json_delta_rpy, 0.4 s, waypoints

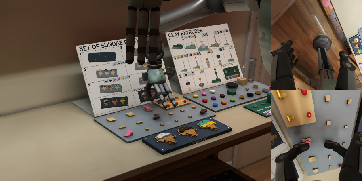R 399 -609 55, -7 12 -99, -56 81 14, 36, tips 0 -28 129, 23 100 131, 0 26 131, -23 102 130. L 449 185 507, 0 0 -100, 0 -100 0, 126, tips 0 76 145, 23 -74 147, 0 -74 147, -23 -74 147. Base. Camera 434 1120 765, 3 -93 -36, -100 -4 4

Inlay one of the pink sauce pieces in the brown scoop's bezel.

{"right": {"position": {"x": 33.9, "y": -18.9, "z": -8.7}, "rotation": {"roll": -0.3, "pitch": 0.4, "yaw": -1.9}, "thumb": {"thumb_x": 0.0, "thumb_y": 0.1, "thumb_z": 0.1}, "index": {"index_x": 0.0, "index_y": 2.7, "index_z": -2.6}, "middle": {"middle_x": 0.0, "middle_y": -0.3, "middle_z": -0.1}, "ring": {"ring_x": 0.0, "ring_y": 0.1, "ring_z": -0.1}}, "left": {"position": {"x": -0.3, "y": 0.4, "z": -0.2}, "rotation": {"roll": -0.1, "pitch": 0.0, "yaw": 0.0}}, "base": {"forward": 0.1, "left": 0.0, "turn_left": 0.0}}
